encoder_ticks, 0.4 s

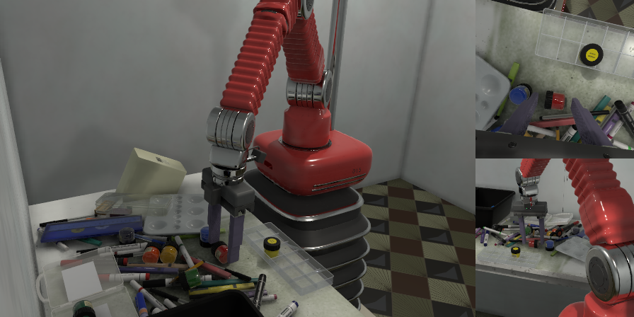R joints 51 40 90 -5 51 36, 396 -487 33, -6 -2 -100, 99 11 -6, 66. Camera 1095 -832 561, -81 44 -38, 47 88 2
2625,2504,3071,1996,2633,2458,66

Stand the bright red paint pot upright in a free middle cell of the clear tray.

2625,2503,3070,1992,2634,2092,66
